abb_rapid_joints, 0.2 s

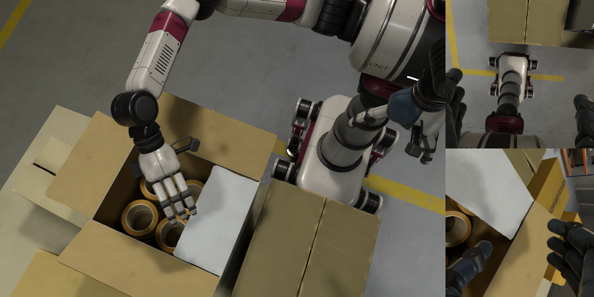R joints 130 59 42 72 -29 -55 -59, 642 -404 369, 48 55 -68, 45 51 73, 65, tips 0 -43 145, 23 41 146, 0 41 146, -23 41 146. L joints 139 7 82 81 138 97 -16, 387 -44 515, 0 0 -100, 0 -100 0, 126, tips 0 76 145, 23 -74 147, 0 -74 147, -23 -74 147. Torso joints 328. Camera 805 -236 1196, -36 -14 -92, -38 93 0
T_ROB_R: MoveAbsJ [130.5,59.3,42.3,72.5,-29.0,-55.0,-58.7], vmax, fine, tool0;
T_ROB_R: g_MoveTo 65.5;
T_ROB_R: Set_thumb [0.0,-42.5,144.9];
T_ROB_R: Set_index [23.0,40.7,146.4];
T_ROB_R: Set_middle [0.0,40.7,146.4];
T_ROB_R: Set_ring [-23.0,40.7,146.4];
T_ROB_L: MoveAbsJ [138.8,6.5,82.3,80.8,137.9,96.6,-16.1], vmax, fine, tool0;
T_ROB_L: g_MoveTo 126.1;
T_ROB_L: Set_thumb [0.0,75.8,144.9];
T_ROB_L: Set_index [23.0,-74.1,146.5];
T_ROB_L: Set_middle [0.0,-74.1,146.5];
T_ROB_L: Set_ring [-23.0,-74.1,146.5];
Set_torso [328.4];

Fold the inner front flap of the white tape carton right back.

T_ROB_R: MoveAbsJ [130.1,59.5,42.2,73.1,-29.1,-54.2,-58.7], vmax, fine, tool0;
T_ROB_R: g_MoveTo 65.6;
T_ROB_R: Set_thumb [0.0,-42.0,144.8];
T_ROB_R: Set_index [23.0,41.0,146.4];
T_ROB_R: Set_middle [0.0,41.0,146.4];
T_ROB_R: Set_ring [-23.0,41.0,146.4];
